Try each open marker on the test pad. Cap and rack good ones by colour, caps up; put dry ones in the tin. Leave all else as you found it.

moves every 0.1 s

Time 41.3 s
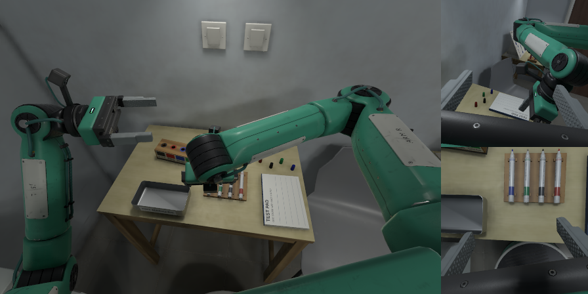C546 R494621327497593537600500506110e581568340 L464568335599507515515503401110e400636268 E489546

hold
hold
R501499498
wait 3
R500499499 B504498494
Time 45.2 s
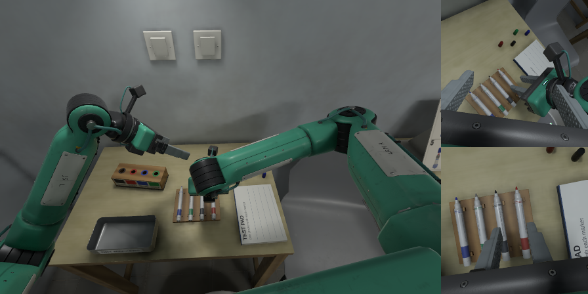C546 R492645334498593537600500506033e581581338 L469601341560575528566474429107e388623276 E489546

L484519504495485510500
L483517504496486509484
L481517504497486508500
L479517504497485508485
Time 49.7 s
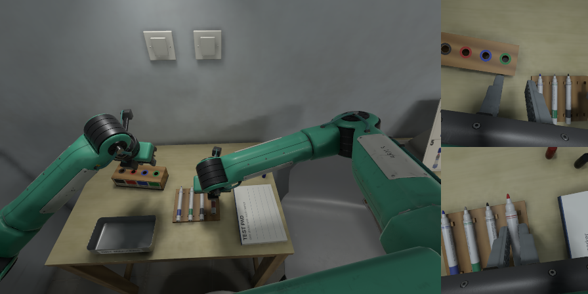C546 R494652340498593537600501505013e584583337 L442623347504592540599500489030e375614272 E489546

R511499501495495498500
R522499502490491496500
R528498503487489495500
R528498502487489495500
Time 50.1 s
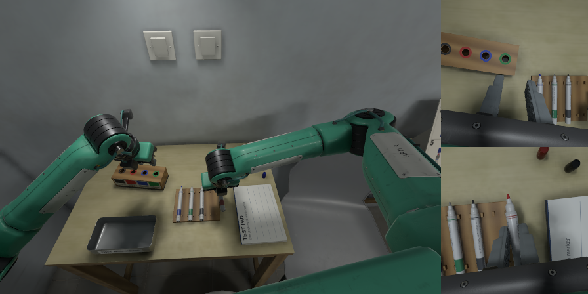C546 R500652341499596528599497514013e592580335 L442623347504592540599500489030e375614272 E489546

R526498502487490495500
R526498502487490496500
R526498502487489496500e517489495
R527498502487489495500
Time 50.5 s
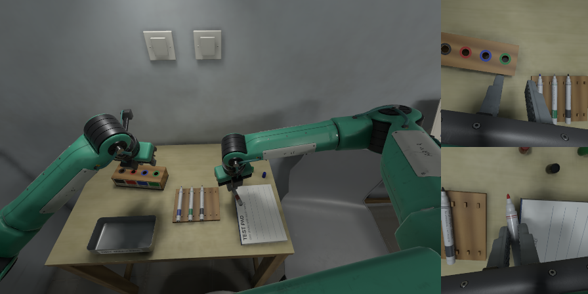C546 R513652342502600506595496532013e601575333 L442623347504592540599500489030e375614272 E489546

R527497502487490495500
R528497502488490495500
R527497502488489495500
R528497502487489495500
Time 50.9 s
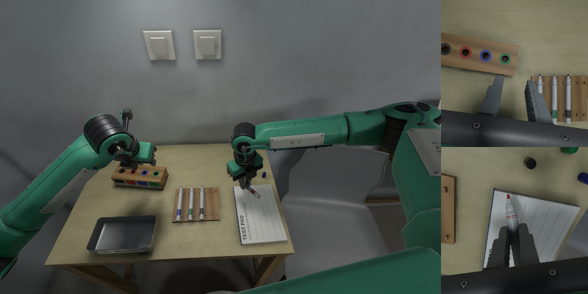C546 R524651343510599489588497548013e606572331 L442623347504592540599500489030e375614272 E489546

R527497502487490495500
R525497502488490495500
R515498501493494497500
R505498500498498499500
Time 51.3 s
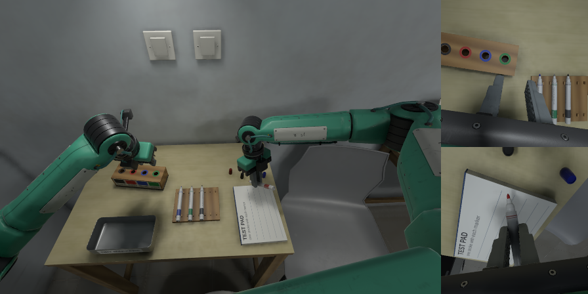C546 R534650344518595475581501559013e608571330 L442623347504592540599500489030e375614272 E489546

hold
R500499499
R501501498
R503507492
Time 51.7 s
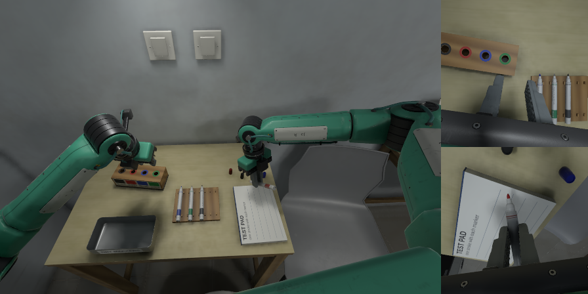C546 R534650344518595475581500559013e608572330 L442623347504592540599500489030e375614272 E489546

R504513486
R504513487
R502509490
R501505491 L500499499
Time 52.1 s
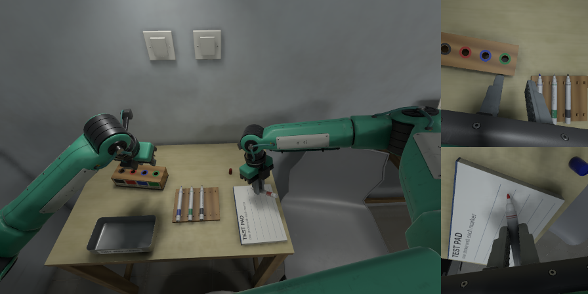C546 R536655340518595475581500559013e610574328 L442623347504592540599500489030e375614272 E489546

R500503490
R501502489e500499500
R501501487
R501501486
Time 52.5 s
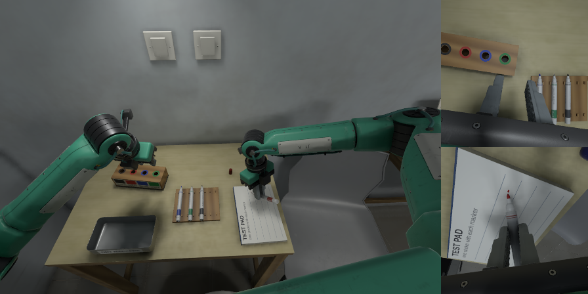C546 R536656335518595475581500559013e611574328 L442623347504592540599500489030e375614272 E489546

R501502486
R502502485
R502503484
R502503484
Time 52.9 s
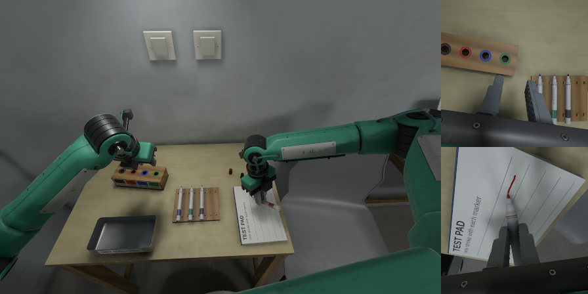C546 R536656330518596476581500559013e613575327 L442623347504592540599500489030e375614272 E489546

R502504485
R502504484
R502504484
R502503487
